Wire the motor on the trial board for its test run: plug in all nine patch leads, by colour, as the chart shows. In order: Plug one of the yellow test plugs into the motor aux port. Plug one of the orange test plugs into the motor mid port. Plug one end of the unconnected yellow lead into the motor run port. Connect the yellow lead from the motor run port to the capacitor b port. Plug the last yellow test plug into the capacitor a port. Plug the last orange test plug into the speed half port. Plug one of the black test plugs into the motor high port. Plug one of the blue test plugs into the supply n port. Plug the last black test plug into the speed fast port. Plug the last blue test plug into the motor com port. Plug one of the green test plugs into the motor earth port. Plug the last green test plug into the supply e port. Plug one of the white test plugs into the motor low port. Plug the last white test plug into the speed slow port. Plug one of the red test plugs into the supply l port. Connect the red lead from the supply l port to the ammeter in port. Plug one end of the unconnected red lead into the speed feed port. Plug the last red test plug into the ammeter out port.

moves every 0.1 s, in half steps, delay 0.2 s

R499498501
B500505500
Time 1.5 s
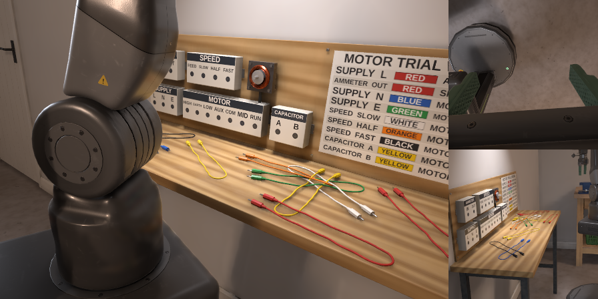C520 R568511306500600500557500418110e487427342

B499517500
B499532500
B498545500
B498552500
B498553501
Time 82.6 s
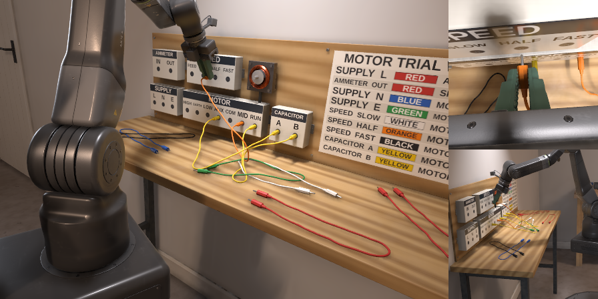C520 R491535526530587538580499439012e447453420

R499498499500500500500
R500498500
R503498503500498500500
R507498505
R509498508
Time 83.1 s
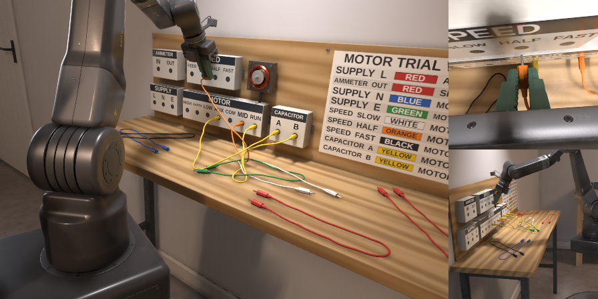C520 R490535526530587538579500439012e447453420

R509498510
R511498512
R512498516500498500500
R515498519
R515500519
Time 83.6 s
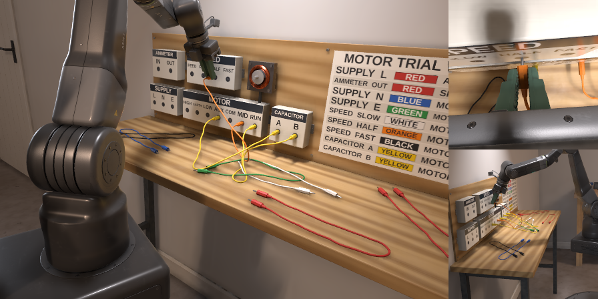C520 R493535528529588538579500439012e448454423

R508500509
R499498499
R496498496
hold
hold
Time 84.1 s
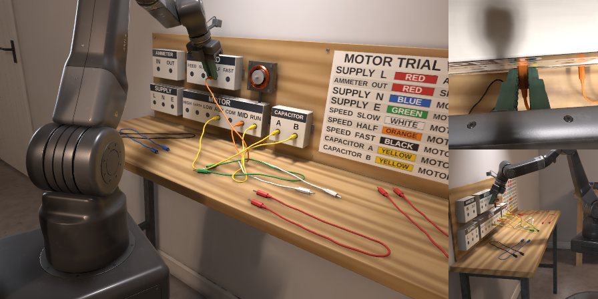C520 R494535530529588538580499440012e449455425

R499498496500500500515
hold
hold
hold
R500498497
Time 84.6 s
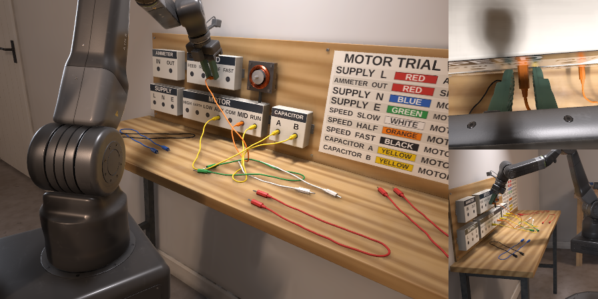C520 R494535530530588538580499440027e449455424

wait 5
R502498496
hold
hold
hold
R487474485500496500497
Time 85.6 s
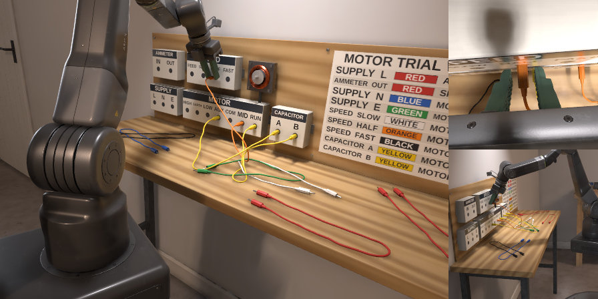C520 R494535530529588538580499440027e449455424

R473454476500492500500
R460466477500480500500
R454496485497470503500
R452512492497464503500
R454518493499462501500
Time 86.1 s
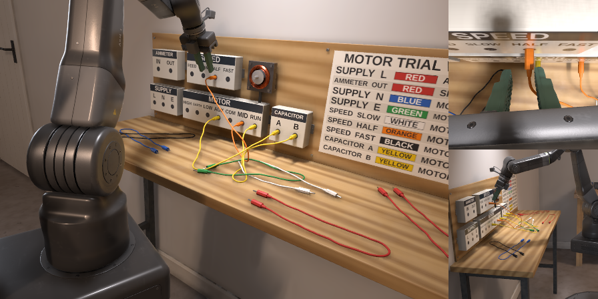C520 R487529526525588541586499449024e447452418

R454518493499462501500
R454520493497462503500
R453520496497462503500
R453520496497464500500
R453520496497464500500
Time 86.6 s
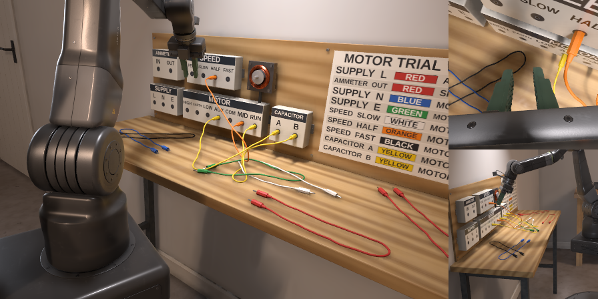C520 R474535525508589544599500483024e446451415

R455520497496462501500
R456520499496462501500
R456520499497462500500
R456518499497462500500
R455518500499464501500
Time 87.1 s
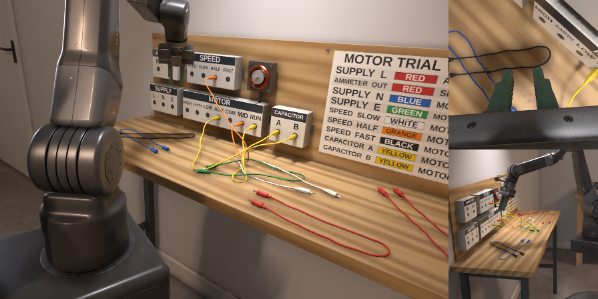C520 R462541525493591541598499519024e445452417

R456520502497464500500
R457522500497462500500
R457522503499462499500
R457520503499464499500
R457520503497464500500
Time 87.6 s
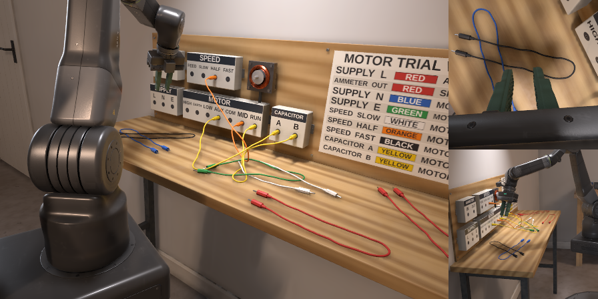C520 R449547526479592534585500552024e444454422

R457520503497462500500
R457522503499462499500
R457522503499462499500
R459520502499464499500
R459520502499464499500
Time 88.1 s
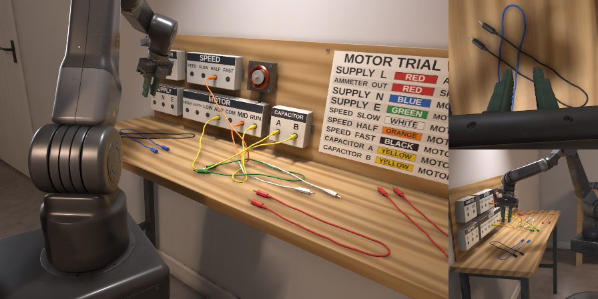C520 R437553527470593523561500579024e441458430

R459520502500462497500
R460522503500462497500
R460522501497464497500
R462524502499464499500
R462524502500462497500
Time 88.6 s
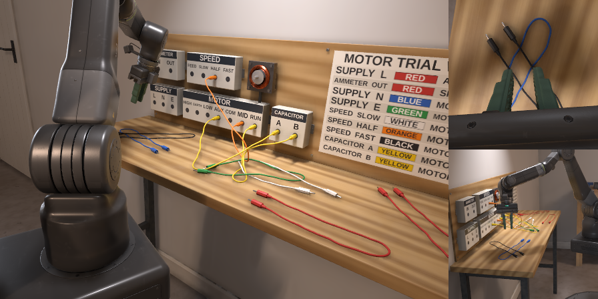C520 R426560529467594510530500596024e437463438

R463524501500462497500
R466526501500464497500
R469528501500464497500
R475526499501470499500
R482522498501478499500
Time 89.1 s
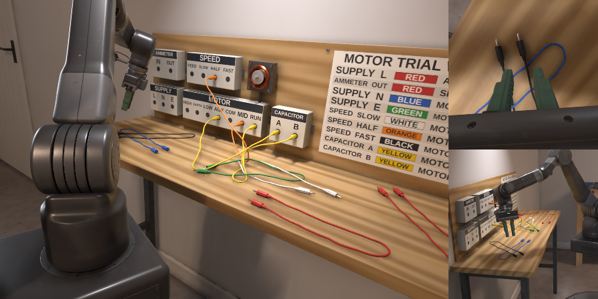C520 R416567529468595498494500600024e432470446

R492510497500486500500
hold
hold
hold
R496512498498502507500
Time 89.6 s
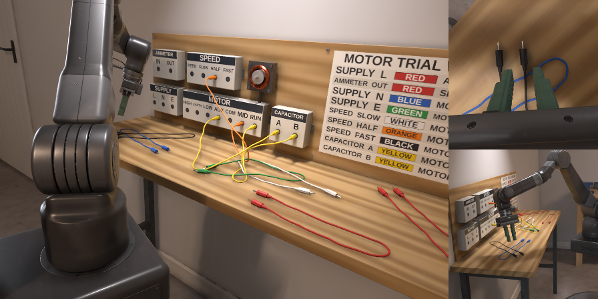C520 R412571529469595493479500598024e429473450

R493526498498502515500
R492538497497500524500
R490542495496500528500
R488548495494500527500
R485548495496500520500
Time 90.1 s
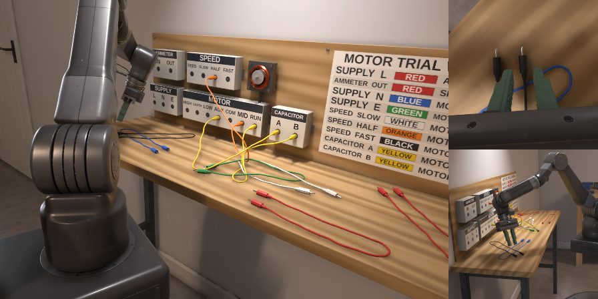C520 R411578529457590491480500598024e431476453

R485544495498500510500
R486534494
R490518495501500501500
hold
R501498499
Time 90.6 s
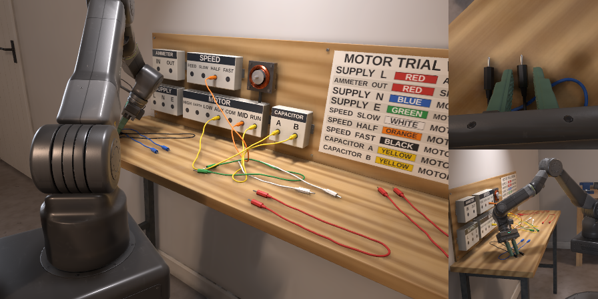C520 R407589528446584489480500598024e433483460

R501498499500500500476
hold
hold
hold
hold
hold
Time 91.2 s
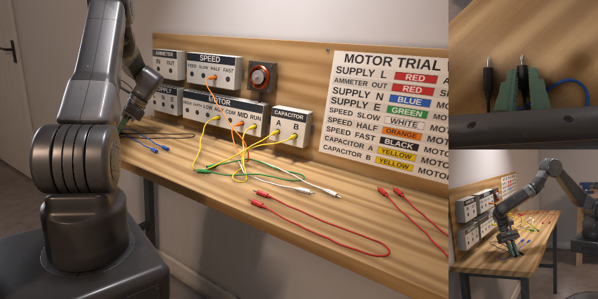C520 R407590528446583489480500598012e433484460

hold
hold
R501470499500506500500
R503444500500514500500
R504438502500524500500
R504446504500532500500
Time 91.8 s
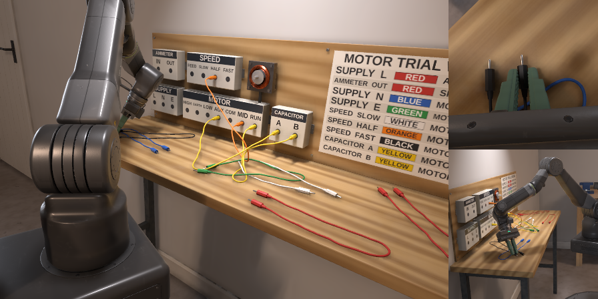C520 R407585529446583491483500599012e433482459

R505452503500534500500
R507454505500536500500
R507456505501536501500
R507458505501536501500
R510460505500536500500
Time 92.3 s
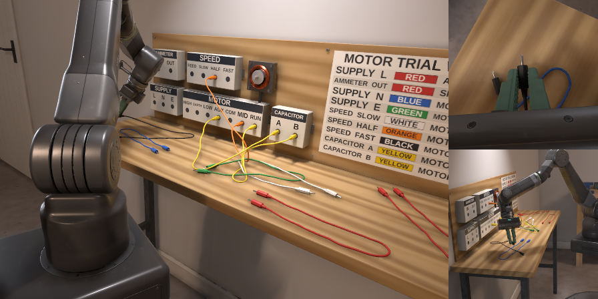C520 R409572530445583508514500599012e435471448

R514462504500536500500
R517466504500536500500
R520468504500536500500
R522472504500536500500
R527474503500536500500
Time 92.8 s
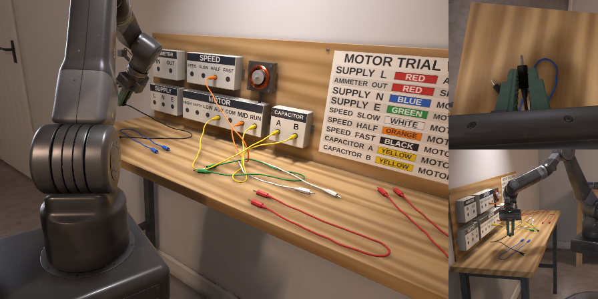C520 R412562532451583526547500588012e436463438

R530476503501536499500
R532480503501538499500
R532484503500538500500
R537486502500536500500
R540488502500536500500
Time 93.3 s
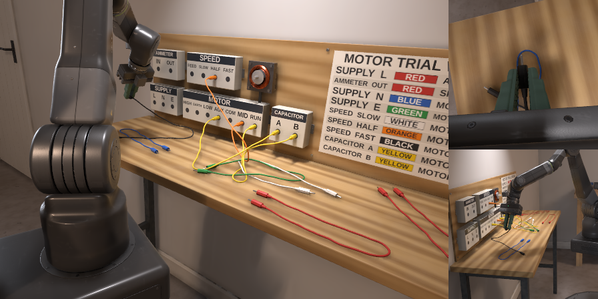C520 R420556533463583542575500566012e436458430

R542492502501536499500
R545496500501536499500
R548496500501536501500
R549498501500536500500
R548500503501538499500
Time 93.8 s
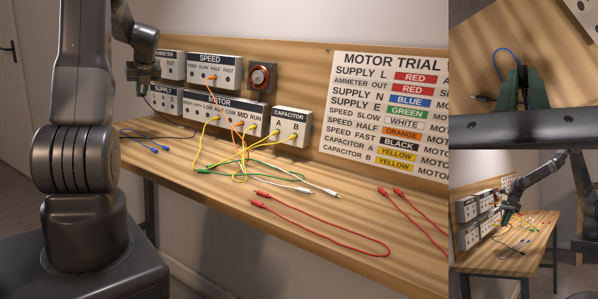C520 R431554534479583552593500537012e437455425

R547500501501538499500
R547500501500536500500
R547502504500536500500
R545504505500536500500
R544504507501538499500
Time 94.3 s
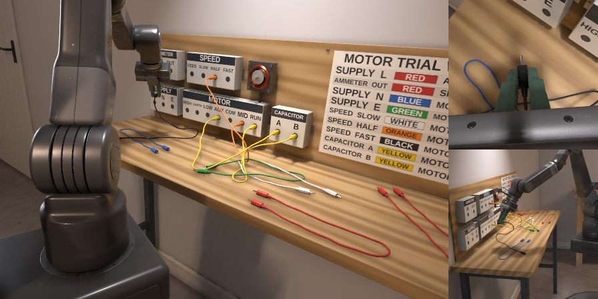C520 R445554535498583556600500503012e437455424

R542504508501538499500
R539506511503536500500
R537508515501536501500
R534514520500536500500
R530520524501536499500
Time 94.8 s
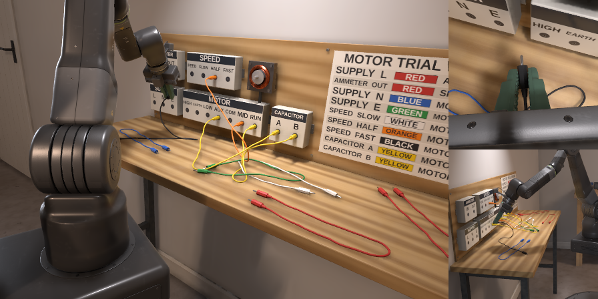C520 R456556538518582554595500468012e438457429

R528530526501534499500
R526540523500530500500
R518548514500520500500
R508548506501510499500
R503530500
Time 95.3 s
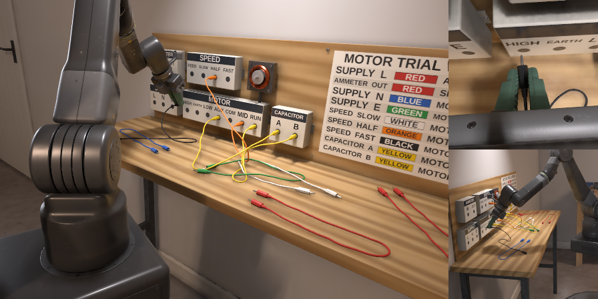C520 R464564545534582545580500441012e437465441

hold
hold
R500498497
hold
R503500500500502503500
R505500506
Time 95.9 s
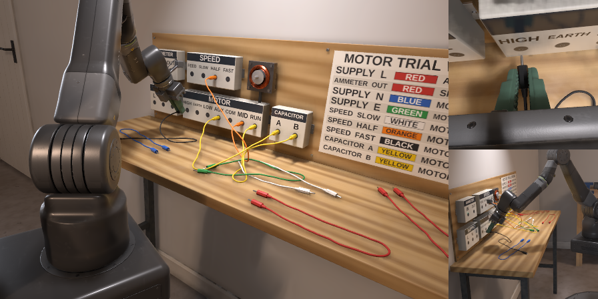C520 R464570546535582545579500439012e437468445

R508498509
R509498510
R511498512
R515498516500500500500
R516498518
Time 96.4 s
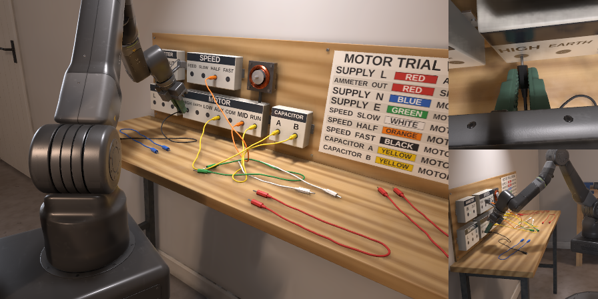C520 R466570548535583544578500438012e438470447

R515498516
R508500509
R499498496
R497498494
hold
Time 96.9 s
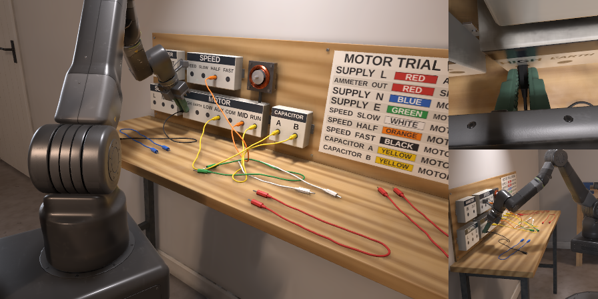C520 R468570550534583544578500438012e438471448

hold
R500498494500500500515
hold
hold
R499498496
hold
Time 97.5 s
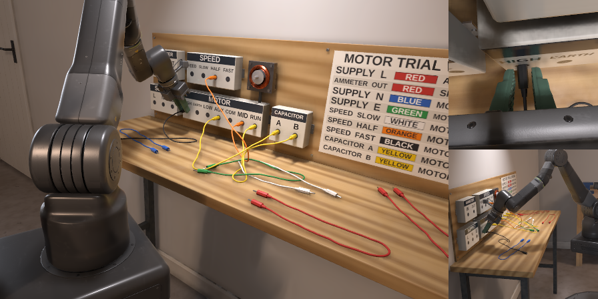C520 R468570550535583545579501438027e439471448

hold
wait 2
R491474487500502500497
R483448475500506500500
R484430474499516501500
R491430481496528504500
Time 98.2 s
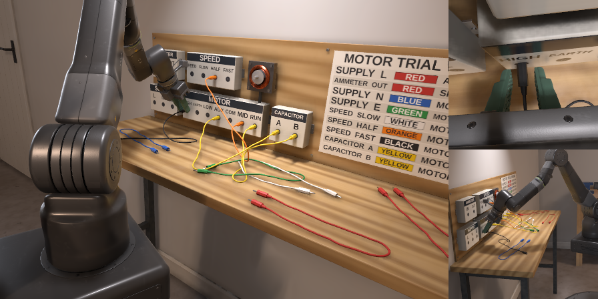C520 R467568549535583544578500438027e438470446

R497436484496534504500
R500446482496536504500
R497454473496536504500
R496462466496536504500
R494468460497536505500
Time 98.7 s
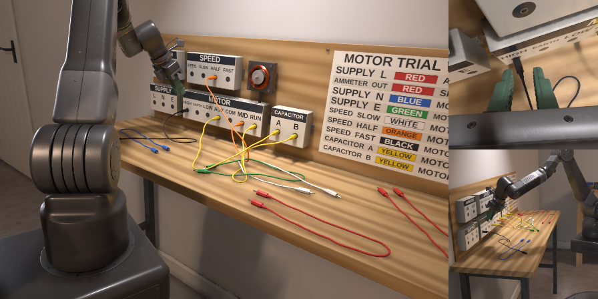C520 R465551543542585532560501420024e435465440

R493476456497536505500
R492484449497534505500
R489488443498534504500
R488492436500536506500
R487498434498536507500
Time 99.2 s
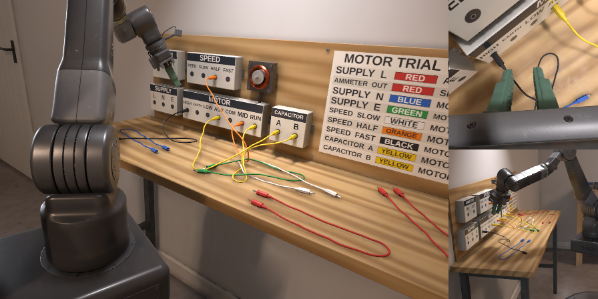C520 R463544532546588514530500405024e434463437

R487500434498536507500
R487504437500536506500
R486510440500536506500
R487516447500536506500
R490520456500534506500
